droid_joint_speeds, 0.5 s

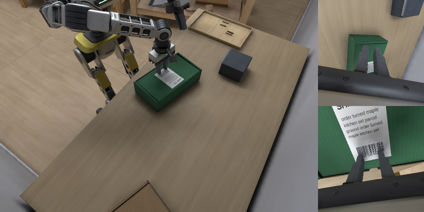R joints 116 4 -121 76 -57 71 59, 480 4 985, 1 0 -100, 0 -100 0, 30. L joints 124 52 -103 125 -93 81 -19, 434 178 1096, 50 0 -86, 86 -4 50, 12. Torso joints 403. Base. Camera 947 -458 1696, -39 37 -84, 69 72 0

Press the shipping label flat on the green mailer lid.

[0.21, 0.18, 0.11, -0.01, 0.09, 0.29, -0.18, 0.46, 0.00, 0.00, 0.00, 0.01, 0.00, 0.00, 0.01, 0.45, 0.000, 0.000, 0.000, 0.000]
